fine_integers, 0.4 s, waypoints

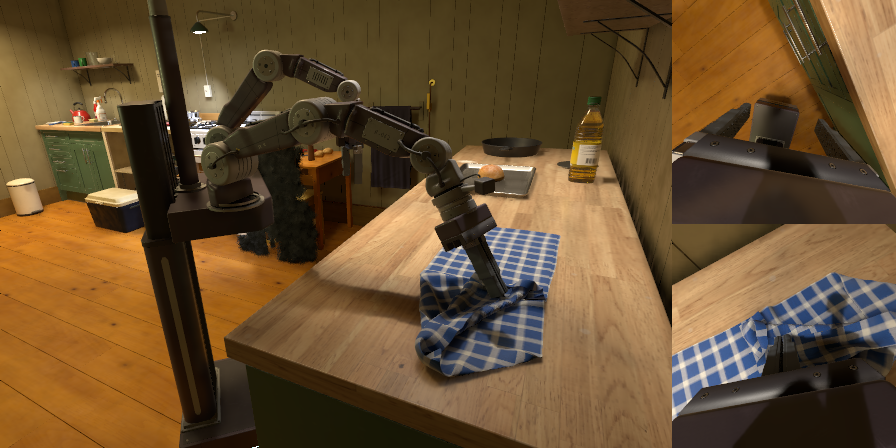R 475 -695 931, 25 -48 -84, -88 -47 1, 2. L 437 -4 984, 0 0 -100, 0 -100 0, 110. Camera 52 -1214 1297, 24 90 -35, 96 -28 -5
47548,-69505,93059,23666,-14120,6988,228,43745,-417,98365,-31398,-11,28,11000

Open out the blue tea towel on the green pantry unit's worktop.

46267,-69135,94773,23739,-14170,6893,414,43782,-446,98348,-31406,-13,15,11000
